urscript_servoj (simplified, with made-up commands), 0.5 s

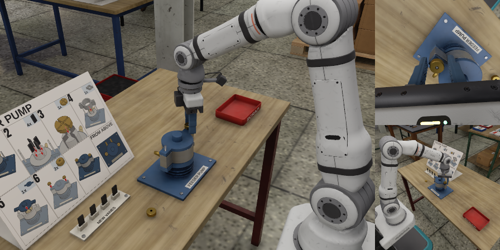R joints 16 13 110 -1 58 126, 497 -128 133, -1 -1 -100, -62 78 0, 36. Torso joints 414. Camera 113 694 725, 36 -76 -55, -90 -44 0
servoj([0.2792, 0.2279, 1.9177, -0.0105, 1.0039, 2.1983])
rq_move(171)
set_torso([0.414])

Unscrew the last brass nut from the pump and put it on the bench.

servoj([0.2810, 0.2266, 1.9162, 0.0026, 0.9970, 2.9283])
rq_move(255)
